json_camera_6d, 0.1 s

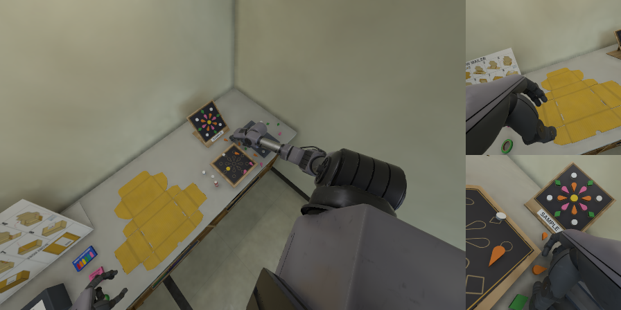R 37 -80 1010, 0 43 90, -87 -45 21, 34, tips 16 10 109, 23 74 110, 5 44 74, -11 40 66, -27 38 59. L -383 427 514, 23 17 96, 76 58 -28, 50, tips 15 -14 124, 23 -79 125, 5 -79 125, -11 -41 66, -27 -38 59. Base. Head -60 65. Camera 1660, 0 -43 -90
{"right": {"position": [0.037, -0.080, 1.010], "rotation": [-0.501, 0.782, -0.370, -0.866, -0.453, 0.214], "gripper": 0.034, "thumb": [0.016, 0.010, 0.109], "index": [0.023, 0.074, 0.110], "middle": [0.005, 0.044, 0.074], "ring": [-0.011, 0.040, 0.066], "little": [-0.027, 0.038, 0.059]}, "left": {"position": [-0.383, 0.427, 0.514], "rotation": [0.604, -0.797, -0.003, 0.764, 0.581, -0.280], "gripper": 0.050, "thumb": [0.015, -0.014, 0.124], "index": [0.023, -0.079, 0.125], "middle": [0.005, -0.079, 0.125], "ring": [-0.011, -0.041, 0.066], "little": [-0.027, -0.038, 0.059]}, "base": [0.000, 0.000, 0.000], "head": [-1.050, 1.130]}

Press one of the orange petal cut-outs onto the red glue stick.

{"right": {"position": [0.036, -0.081, 1.009], "rotation": [-0.501, 0.783, -0.370, -0.866, -0.454, 0.212], "gripper": 0.030, "thumb": [0.016, 0.016, 0.108], "index": [0.023, 0.075, 0.110], "middle": [0.005, 0.044, 0.074], "ring": [-0.011, 0.040, 0.066], "little": [-0.027, 0.038, 0.059]}, "left": {"position": [-0.383, 0.426, 0.514], "rotation": [0.604, -0.797, -0.003, 0.764, 0.581, -0.280], "gripper": 0.050, "thumb": [0.015, -0.014, 0.124], "index": [0.023, -0.078, 0.125], "middle": [0.005, -0.080, 0.125], "ring": [-0.012, -0.040, 0.065], "little": [-0.027, -0.038, 0.059]}, "base": [0.000, 0.000, 0.000], "head": [-1.050, 1.130]}
